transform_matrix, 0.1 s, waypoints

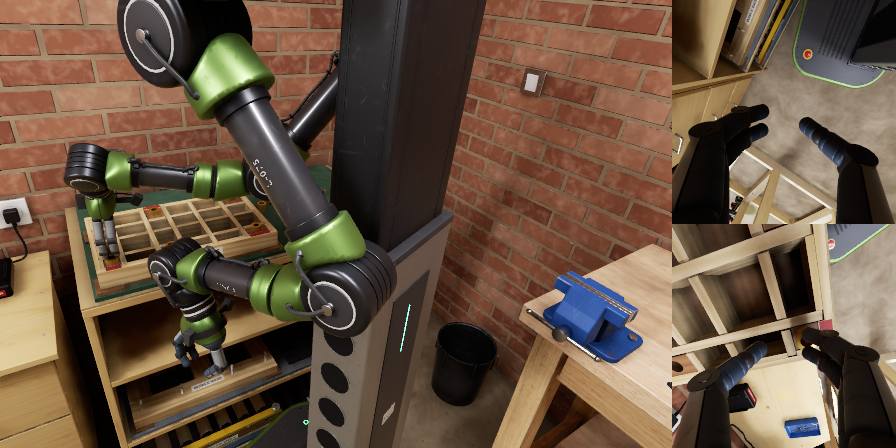R 487 203 946, 3 -1 -100, -87 50 -3, 38, tips 0 -27 145, 12 28 148, -12 27 148. L 134 229 834, 20 3 -98, -97 -15 -20, 32, tips 0 25 145, 12 -24 146, -12 -24 146. Base. Camera -417 563 1513, 51 -70 -49, -78 -62 7
right matrix: -0.495 -0.868 0.029 0.487 -0.869 0.495 -0.009 0.203 -0.006 -0.030 -1.000 0.946; gripper: 0.038; thumb: 0.000 -0.027 0.145; index: 0.012 0.028 0.148; middle: -0.012 0.027 0.148
left matrix: 0.149 -0.968 0.203 0.134 -0.989 -0.146 0.029 0.229 0.001 -0.205 -0.979 0.834; gripper: 0.032; thumb: 0.000 0.025 0.145; index: 0.012 -0.024 0.146; middle: -0.012 -0.024 0.146
base: 0.000 0.000 0.000

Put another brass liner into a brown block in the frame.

right matrix: -0.496 -0.868 0.030 0.485 -0.868 0.496 -0.008 0.204 -0.008 -0.030 -1.000 0.943; gripper: 0.040; index: 0.012 0.031 0.149; middle: -0.012 0.031 0.149
left matrix: 0.149 -0.968 0.203 0.133 -0.989 -0.145 0.034 0.230 -0.003 -0.206 -0.979 0.834
